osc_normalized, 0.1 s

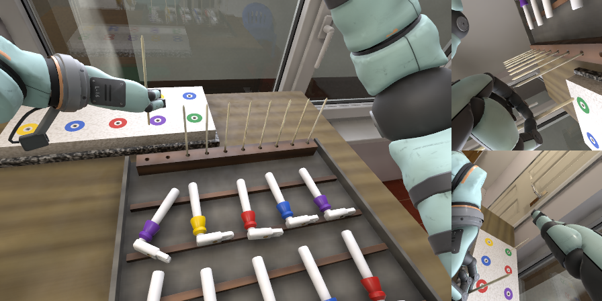R 626 -10 295, 10 22 -97, 39 89 24, 25, tips 46 87 63, 22 121 81, 3 129 86. L 634 13 164, 83 -29 -48, 33 94 0, 0, tips 15 -32 90, 16 -44 92, 6 -37 55. Base. Head -14 23. Camera 288 -23 375, 67 -23 -71, -23 -97 9

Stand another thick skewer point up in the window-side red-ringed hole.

[0.000, 0.000, 0.000, 0.000, 0.000, 0.000, 0.38, 0.000, 0.000, 0.000, 0.000, 0.000, 0.000, 0.000, 0.000, 0.000, 0.107, 0.099, 0.031, -0.002, -0.005, 0.046, 1.00, 0.000, 0.000, 0.000, 0.000, 0.000, 0.000, 0.000, 0.000, 0.000, 0.000, 0.000, 0.000, 0.000, 0.000]
